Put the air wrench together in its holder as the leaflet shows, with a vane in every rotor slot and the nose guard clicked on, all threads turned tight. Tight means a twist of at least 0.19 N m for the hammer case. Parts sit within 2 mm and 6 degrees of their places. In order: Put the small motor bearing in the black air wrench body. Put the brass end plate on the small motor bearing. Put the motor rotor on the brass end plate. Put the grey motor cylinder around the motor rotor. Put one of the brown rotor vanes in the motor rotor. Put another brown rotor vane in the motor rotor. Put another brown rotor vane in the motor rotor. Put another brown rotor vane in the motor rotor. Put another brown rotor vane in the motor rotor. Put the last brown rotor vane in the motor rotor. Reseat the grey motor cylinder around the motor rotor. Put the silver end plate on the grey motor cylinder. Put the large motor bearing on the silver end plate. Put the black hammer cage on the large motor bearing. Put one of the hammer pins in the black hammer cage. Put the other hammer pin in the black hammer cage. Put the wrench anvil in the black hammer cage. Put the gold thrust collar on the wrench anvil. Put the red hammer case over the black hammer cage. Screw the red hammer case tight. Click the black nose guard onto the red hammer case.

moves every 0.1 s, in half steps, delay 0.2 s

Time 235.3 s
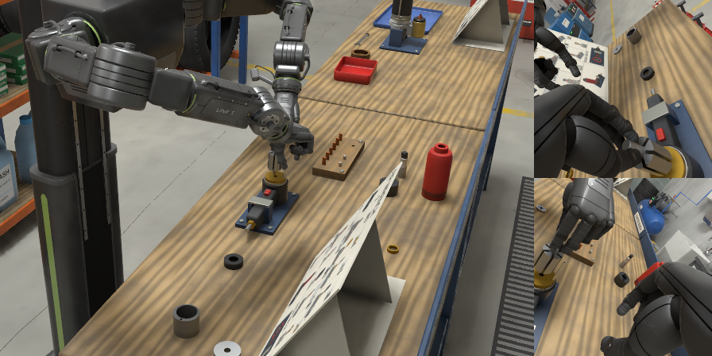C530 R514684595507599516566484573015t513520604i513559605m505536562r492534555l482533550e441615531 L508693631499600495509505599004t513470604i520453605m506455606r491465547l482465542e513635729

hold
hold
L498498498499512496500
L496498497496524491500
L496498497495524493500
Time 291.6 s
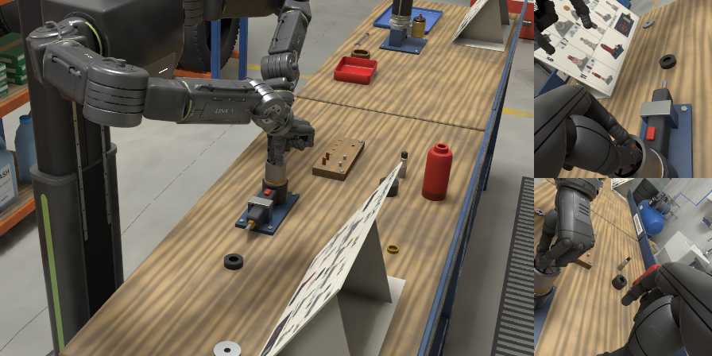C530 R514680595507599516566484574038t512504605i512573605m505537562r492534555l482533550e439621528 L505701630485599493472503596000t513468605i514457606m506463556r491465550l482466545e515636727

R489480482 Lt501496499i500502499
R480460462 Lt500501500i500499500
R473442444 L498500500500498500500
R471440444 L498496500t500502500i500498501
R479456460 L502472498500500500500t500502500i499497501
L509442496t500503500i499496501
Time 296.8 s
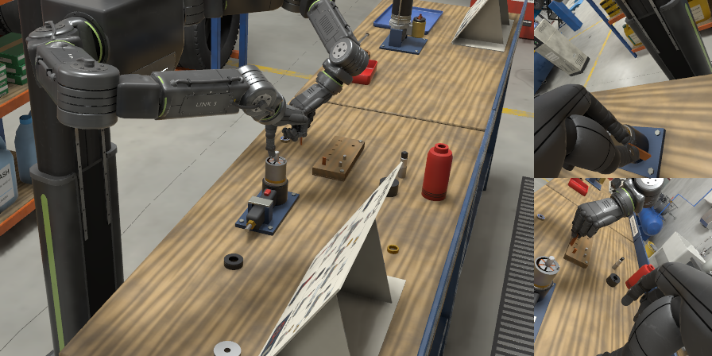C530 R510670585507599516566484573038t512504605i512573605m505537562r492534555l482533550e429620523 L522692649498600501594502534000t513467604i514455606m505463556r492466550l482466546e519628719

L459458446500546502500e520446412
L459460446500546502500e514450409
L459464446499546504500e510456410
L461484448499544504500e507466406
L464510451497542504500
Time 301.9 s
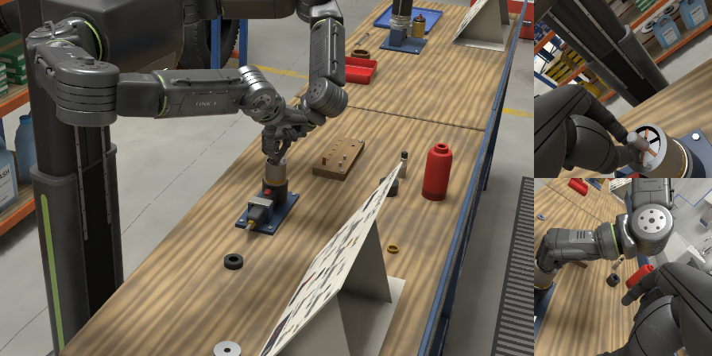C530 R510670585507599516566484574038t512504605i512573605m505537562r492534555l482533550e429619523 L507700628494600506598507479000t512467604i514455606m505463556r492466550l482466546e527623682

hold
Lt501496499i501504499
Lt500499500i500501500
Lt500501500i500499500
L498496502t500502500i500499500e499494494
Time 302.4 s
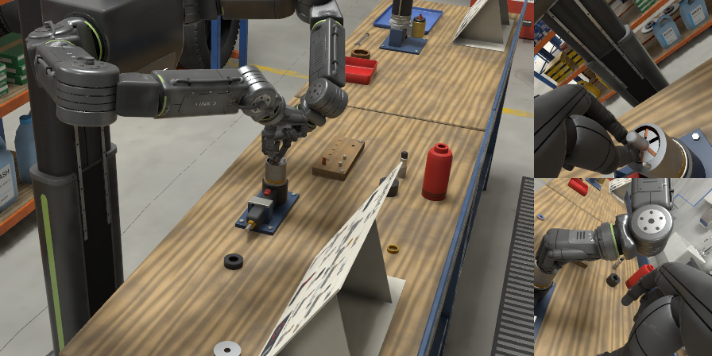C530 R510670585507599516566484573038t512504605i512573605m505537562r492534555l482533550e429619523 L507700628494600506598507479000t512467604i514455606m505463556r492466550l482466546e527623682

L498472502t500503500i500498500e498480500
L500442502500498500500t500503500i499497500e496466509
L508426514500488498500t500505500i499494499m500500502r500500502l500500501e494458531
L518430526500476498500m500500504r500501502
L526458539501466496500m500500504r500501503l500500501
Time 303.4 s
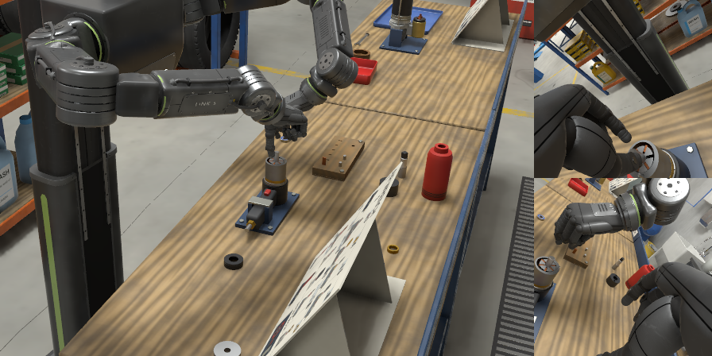C530 R510670585507599516566484573038t512504605i512573605m505537562r492534555l482533550e429619523 L512689635496600505600504502005t512473605i513448605m505464562r492467553l482466547e525616697

L534534549501454496500
L534534549501454496500l500500501
L534532551499454496500e478534567
L536532551499454496500e473538570
L536532551499454496500r500499501e472542566
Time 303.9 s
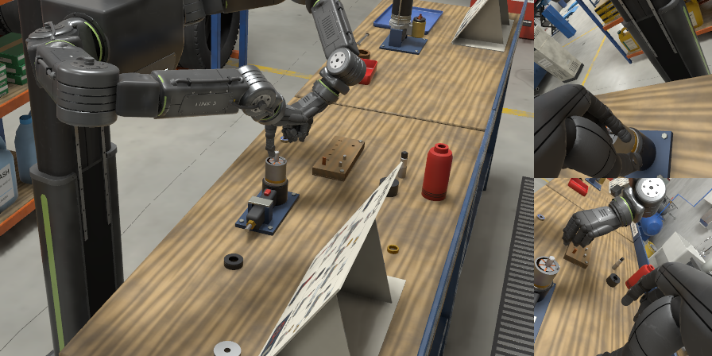C530 R510670585507599516566484573038t512504605i512573605m505537562r492534555l482533550e429619523 L521697647497600504592502538005t512474605i513447605m505464562r492467555l482467550e521622715

L536532549501454496500e471540560
L536532549499454496500
L534532549499454496500
L534532549499454496500
L534532549499454496500
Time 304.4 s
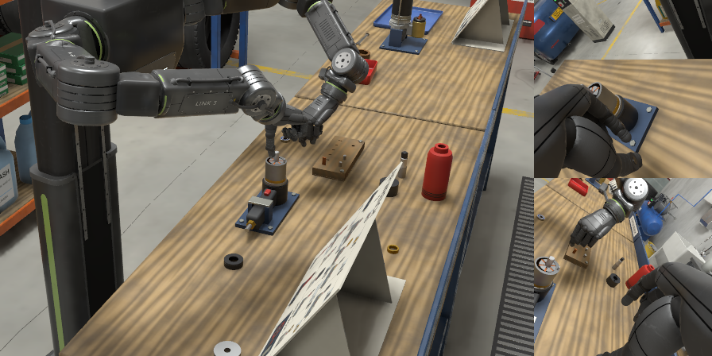C530 R510670585507599516566484574038t512504605i512573605m505537562r492534555l482533550e429619523 L528703656498600502577500564005t512474605i513447605m505464562r492466556l482467550e516629726

L534534549499454496500
L534536549499454496500
L531546544498458498500
L526554537498464498500
L516556525500476498500
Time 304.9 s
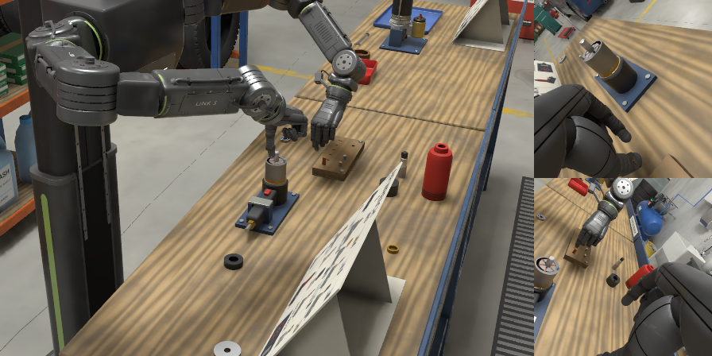C530 R510670585507599516566484574038t512504605i512573605m505537562r492534555l482533550e429619523 L536710666500600501551500586005t512474605i513447605m505464562r492466556l482467550e509632735

L508546514500488498500
L501528504
L498512500
hold
hold
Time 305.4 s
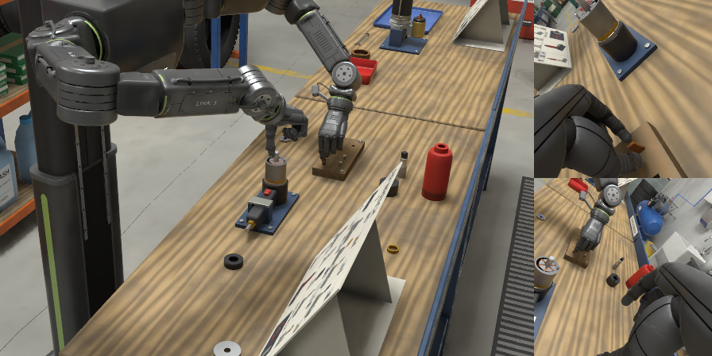C530 R510670585507599516566484574038t512504605i512573605m505537562r492534555l482533550e429619523 L540721671500600500536500593005t512474605i513447605m505464562r492466556l482467550e508635736

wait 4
L498498498
hold
hold
hold
L496498499t500497500i500502500
Lt500495500i500504500
Lt500495500
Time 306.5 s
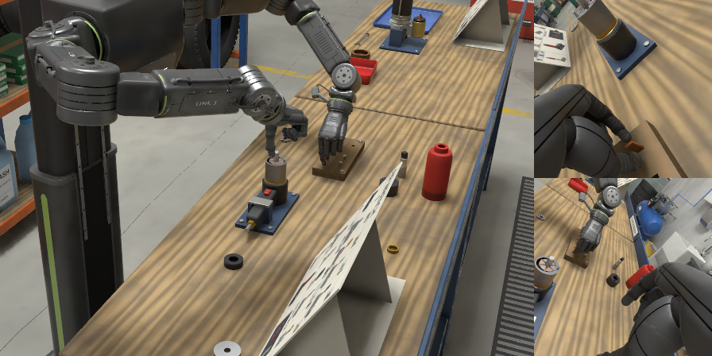C530 R510670585507599516566484574038t512504605i512573605m505537562r492534555l482533550e429619523 L540721671500600500536500593005t512474605i513447605m505464562r492466556l482467550e509635735

L496498499t500495500i500504500
Lt500495500i500504500
Lt500495500i500504500
L496492499i500505500
L494468497500502500500t501496499i501504499r500500499
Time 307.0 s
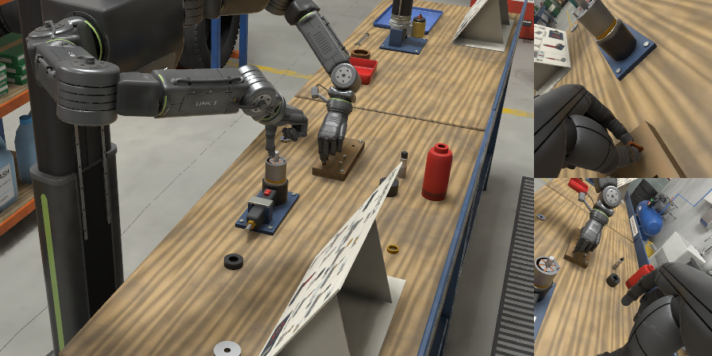C530 R510670585507599516566484574038t512504605i512573605m505537562r492534555l482533550e429619523 L540721671500600500536500593000t512466605i513453606m505464562r492466556l482467550e508635736

L493444493500508500500t501494497i501506497m500500498r500500497l501500498
L483436481500520500500m500500497
L473444469500534502500t501489497i502508497
L466456461502544502500m500500497r500500498l500500498
L465464457502548502500t501490498i501509498r500500498
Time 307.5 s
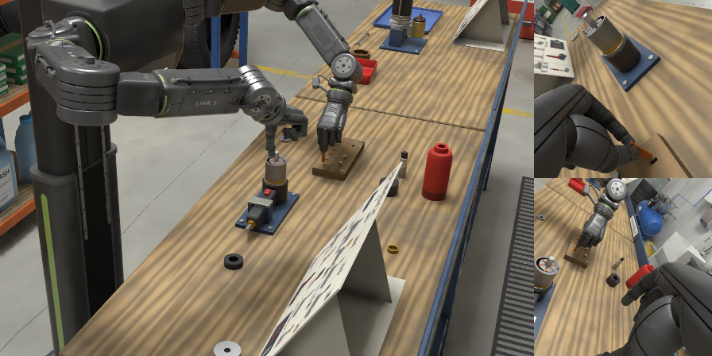C530 R510670585507599516566484574038t512504605i512573605m505537562r492534555l482533550e429619523 L538713669501600500542500591000t512466604i514454605m505464560r492466553l482467548e507634737

L463466457502548502500
L463466457500548502500t501492498m500500498r500499498l500499499
L463466457499548504500
L463466457499548504500e533488453
L461466456499548504500e535486449
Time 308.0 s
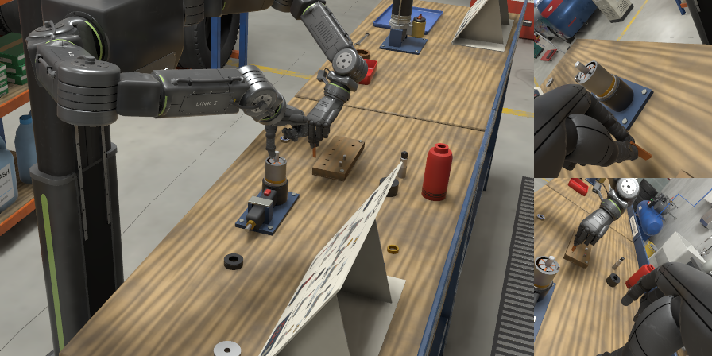C530 R510670585507599516566484574038t512504605i512573605m505537562r492534555l482533550e429619523 L531706660499600501570500571000t512465605i513454606m505463557r492466551l482466546e512632732

L461466456500548502500
L463466459500548502500
L463466459500548502500t503491497l500500499
L463466459499548504500
L463466457499548504500e528478432
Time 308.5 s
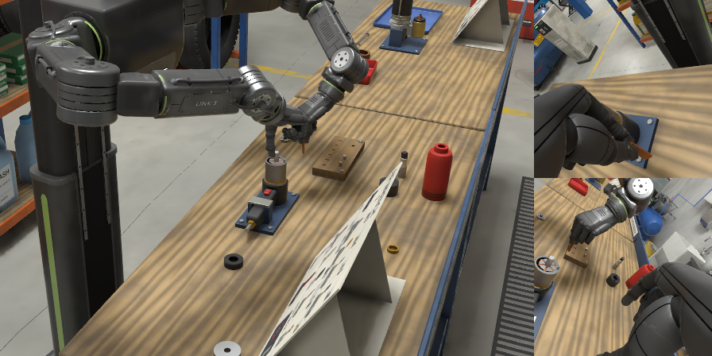C530 R510670585507599516566484574038t512504605i512573605m505537562r492534555l482533550e429619523 L524699651498600501590502543000t512465605i513454606m505463556r492465550l482466545e518629722

L463466457497550504500e527470428
L463468457498550502500e524458425
L463466459498548502500e520460422
L463468459500548502500e514452419
L463468459500548502500e511454415
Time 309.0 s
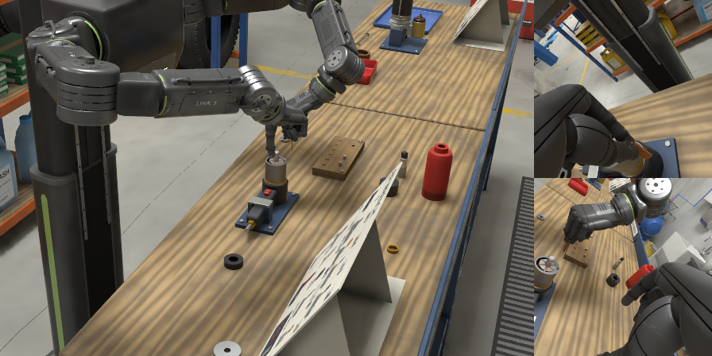C530 R510670585507599516566484574038t512504605i512573605m505537562r492534555l482533550e429619523 L516691642496600501600504505000t512465605i513454606m505463556r492465550l482466545e524623706

L464478461499546504500e508464420
L471504468498536502500e507484428
L480532478498524502500
L488536490
L494522497500506500500
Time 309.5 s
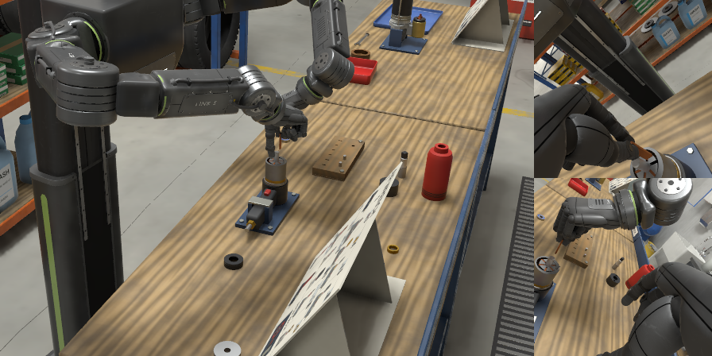C530 R510670585507599516566484574038t512504605i512573605m505537562r492534555l482533550e429619523 L510689634495600501597505477000t512465605i513454606m505463556r492465550l482466545e526616693

hold
hold
hold
L498500500502498502500
L500502498505496505500
L502506498
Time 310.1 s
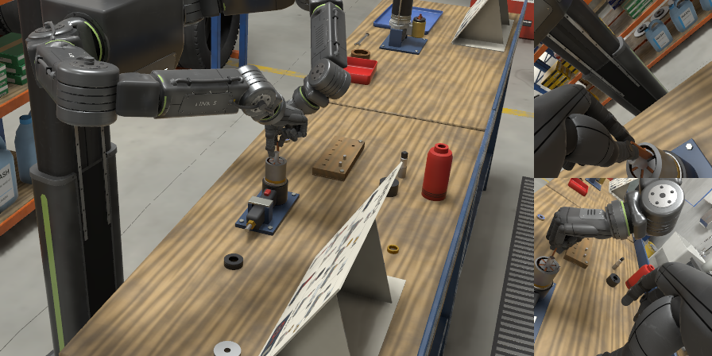C530 R510670585507599516566484574038t512504605i512573605m505537562r492534555l482533550e429619523 L509693634495600502596505473000t512465605i513454606m505463556r492465550l482466545e526618689

L500508500
L498508502502498500500
L498506502
hold
hold
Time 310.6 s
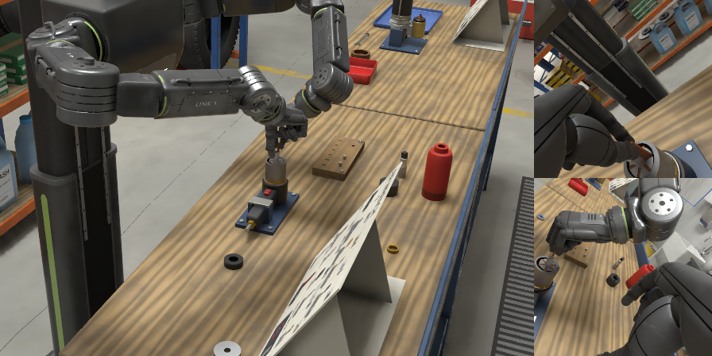C530 R510670585507599516566484574038t512504605i512573605m505537562r492534555l482533550e429619523 L509694633493600504596508475000t512465605i513454606m505463556r492465550l482466545e526620688

hold
hold
hold
L498500502
L497500504
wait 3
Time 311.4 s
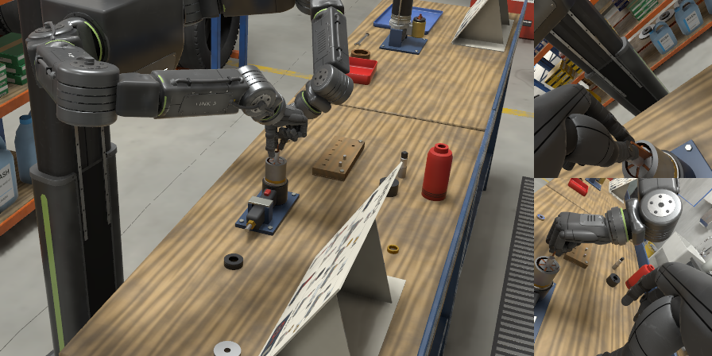C530 R510670585507599516566484574038t512504605i512573605m505537562r492534555l482533550e429619523 L509694633493600504597508475000t512465605i513454606m505463556r492465550l482466545e527620688

L500504502500496502500
L502512502497492504500
L502520502495492503500
L499526504493494503500
L497526504
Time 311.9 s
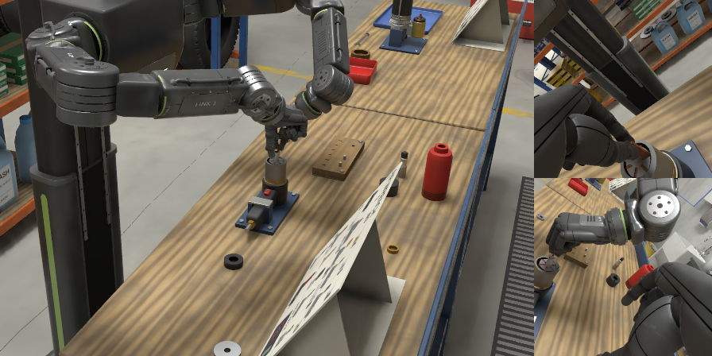C530 R510670585507599516566484573038t512504605i512573605m505537562r492534555l482533550e429619523 L509696634491600504597509478000t512465605i513454606m505463556r492465550l482466545e527621689

L498522502496500501500
L498514502
hold
hold
L498502502500498500500t501494498i501507497
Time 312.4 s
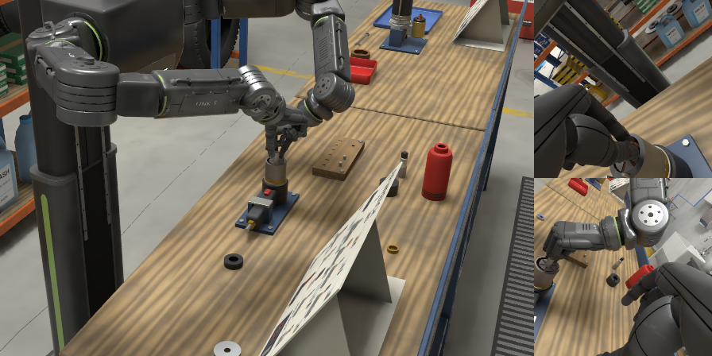C530 R510670585507599516566484573038t512504605i512573605m505537562r492534555l482533550e429619523 L509700634490599500597510479000t512465605i513454606m505463556r492465550l482466545e527624690

Lt500498499i500503499
Lt500501500i500499500
L498500500i500499500
L498486500t500502500i500498500e499486494
L498472500t500503500e498480498
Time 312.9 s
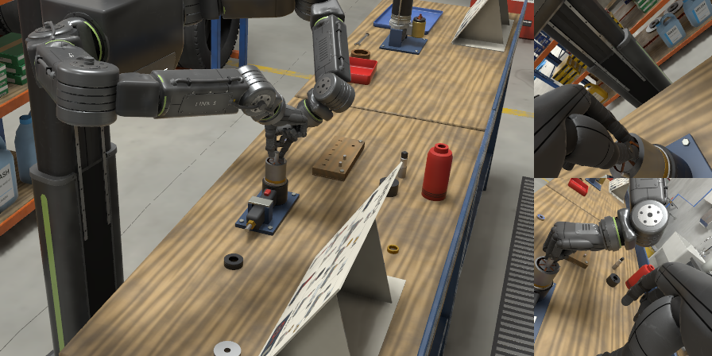C530 R510670585507599516566484574038t512504605i512573605m505537562r492534555l482533550e429619523 L509700634490600500597510480000t512465605i513452606m505463556r492465550l482466545e527624690

L498460502500502500500t500507500i499495500m500500501r500500501l500500501
L498458502i499496500m500501503r500500502l500501503
L498468502i500498499m500500504r500500503
Lt500501499m500500504l500501503
Li500501499m500500502l501501502
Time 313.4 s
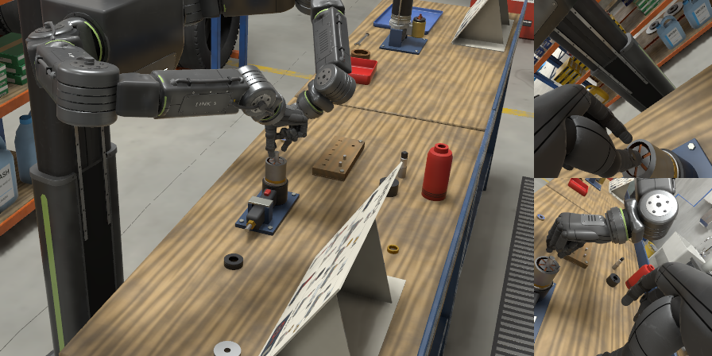C530 R509670585507599516566484574038t512504605i512573605m505537562r492534555l482533550e429619523 L509694634490600500597510479004t512472605i513448606m505464559r492465552l482467547e526620691

Lm500500502r500500502l501501502
Ll500500501
Ll500500501
L500488502500496500500r500501501
L501470504500490500500
L505462507502480498500
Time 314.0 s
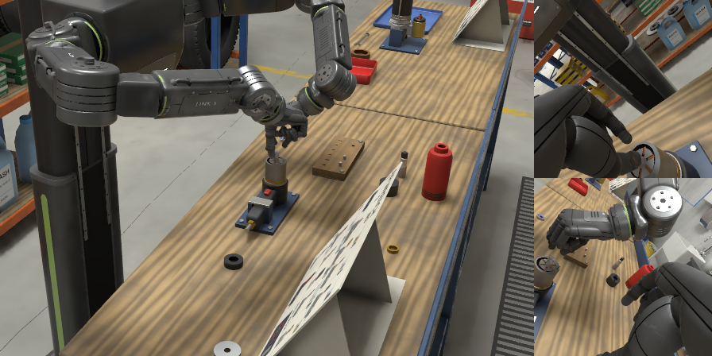C530 R510670585507599516566484574038t512504605i512573605m505537562r492534555l482533550e429619523 L510693634490599500597510479003t512472604i513449605m505464562r492465555l482467550e526620691

L508466510502468498500
L512478512504460499500e493488539
L514486513504456499500e491488541
L514490515504454499500e490492543
L514490515505454497500e488492545
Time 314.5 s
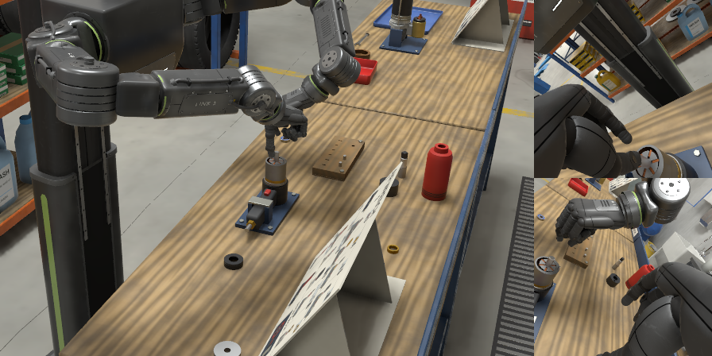C530 R510670585507599516566484573038t512504605i512573605m505537562r492534555l482533550e429619523 L512687635491600500600509501003t512472604i513449605m505464562r492466555l482468550e525617699

L514490515505452497500e487498550
L514492515503454496500e487508552
L514492513502454498500e487516552
L514492513502454498500e485514552
L514490513502452498500e483516552
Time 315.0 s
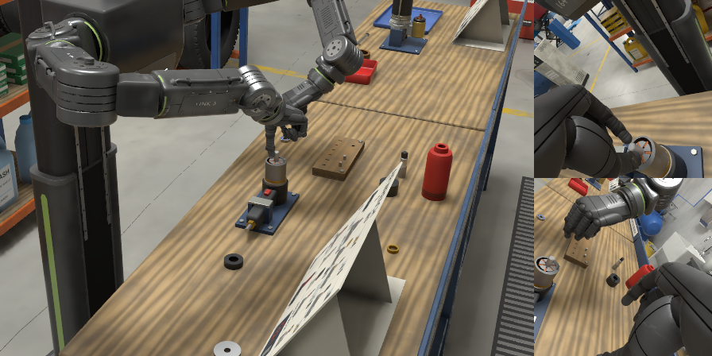C530 R510670585507599516566484574038t512504605i512573605m505537562r492534555l482533550e429619523 L515685638493600500594507535003t512472604i513449605m505464562r492466555l482468550e522617710

L514490513502452498500e481514551
L514490513502454498500e479510549
L514492515502454498500
L514490513503454496500
L514490513503454496500
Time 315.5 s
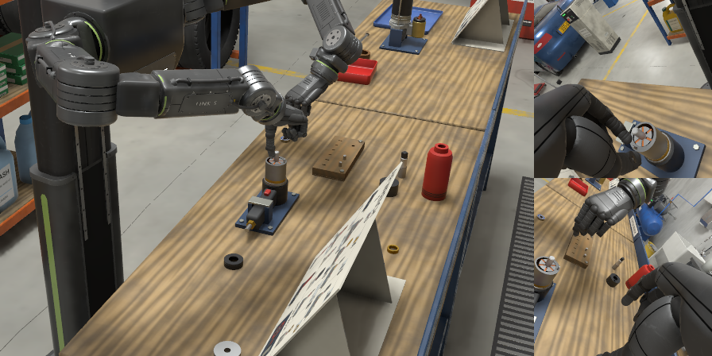C530 R510670585507599516566484574038t512504605i512573605m505537562r492534555l482533550e429619523 L519684641494600500577505564003t512472604i513449605m505464562r492466555l482468550e518620721

L514490513502454498500
L514490513502454498500e476516542
L514490513502452498500e477514537
L514492513502452498500e475508538
L514490513503452496500
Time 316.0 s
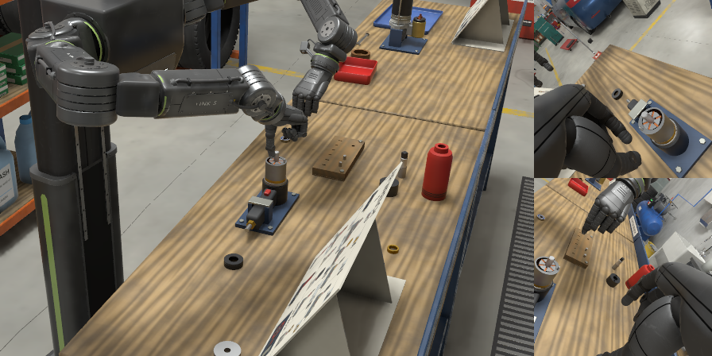C530 R510670585507599516566484573038t512504605i512573605m505537562r492534555l482533550e429619523 L522682643495600500551502586003t512472604i513449605m505464562r492466555l482468550e513621729

L512490512503454496500
L512490512501454496500
L512490512500454498500
L514490513500454498500
L514490513500454498500
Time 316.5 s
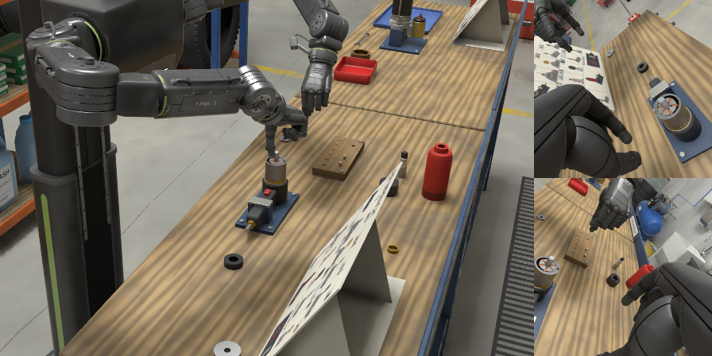C530 R510670585507599516566484574038t512504605i512573605m505537562r492534555l482533550e429619523 L526680646497600500519500598003t512472604i513449605m505464562r492466555l482468550e507622737

L514490513500454498500
L514492513500452498500
L514490513500452498500
L512490512501454496500
L514490513501454496500
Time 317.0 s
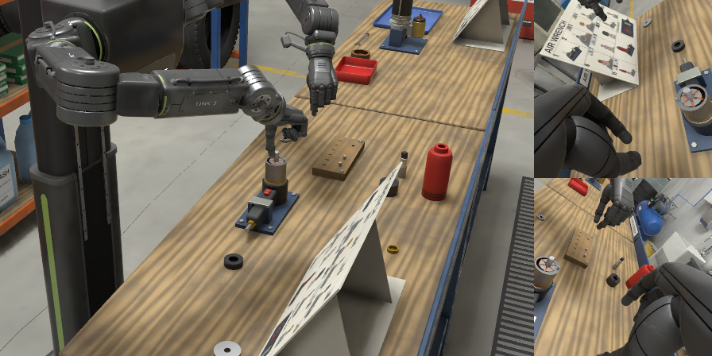C530 R510670585507599516566484574038t512504605i512573605m505537562r492534555l482533550e429619523 L529679649498600500488500599003t512472604i513449605m505464562r492466555l482468550e504624741

L514490513501454496500
L510492510500460498500
L505494505
hold
hold
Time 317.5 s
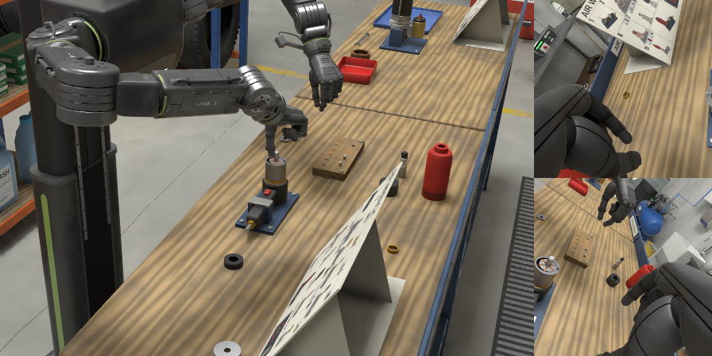C530 R510670585507599516566484574038t512504605i512573605m505537562r492534555l482533550e429619523 L532677651500600500458500591003t512472604i513449605m505464562r492466555l482468550e500626744

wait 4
L496500499
hold
hold
hold
R497516530503508505500t500499500i500502500
R497532560508516510500
R495550595511524516500i500502500e562470538
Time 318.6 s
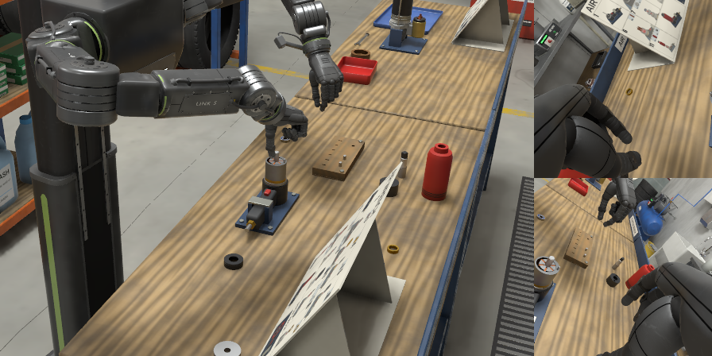C530 R510670585507599516566484574038t512504605i512573605m505537562r492534555l482533550e429619523 L532677651500600500455500590003t512472604i513449605m505464562r492466555l482468550e500626744

R496560611513530521500t500499500 L498498502
R497566621512532523500
R494570625512532524500e598476578
R492570626512532524500e590530567
R492570623512532524500
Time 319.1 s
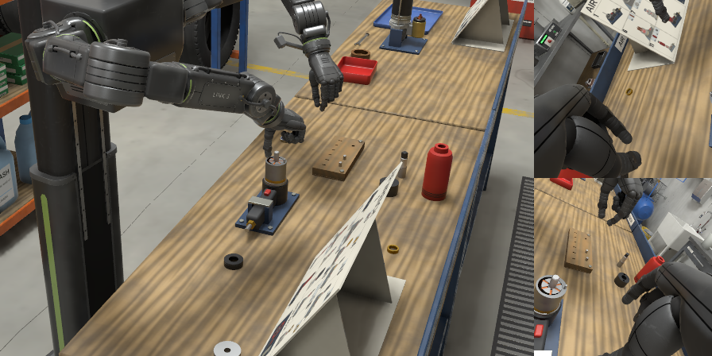C530 R510680603499598522579488560041t512503605i512575605m505537562r492534555l482533550e442612532 L532677651500600500455500590003t512472604i513449605m505464562r492466555l482468550e500626744

R495576607509530520500
R497582585507526516500
R496576554
R497560528
R499536508502504500500
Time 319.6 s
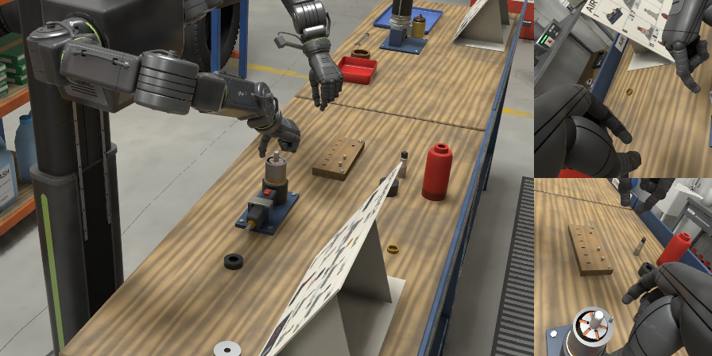C530 R508698628487594530591500541041t512503605i512576605m505537562r492534555l482533550e459629545 L532677651500600500455500590003t512472604i513449605m505464562r492466555l482468550e500626744

R498516500
hold
hold
hold
Rt500504500i500495500
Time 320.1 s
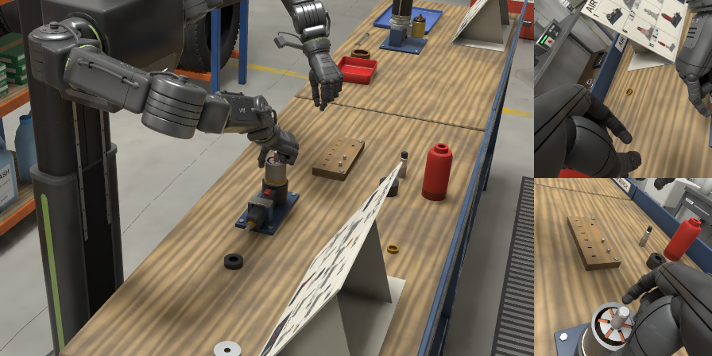C530 R508704631487594532592500538041t512503605i512576605m505537562r492534555l482533550e460634546 L532677651500600500456500590003t512472604i513449605m505464562r492466555l482468550e500626744

hold
R496500499t500504500i500495500
Rt500503500i500495500
Rt500503500i500495500
Rt500503500i500495500
Rt500504500i500499500
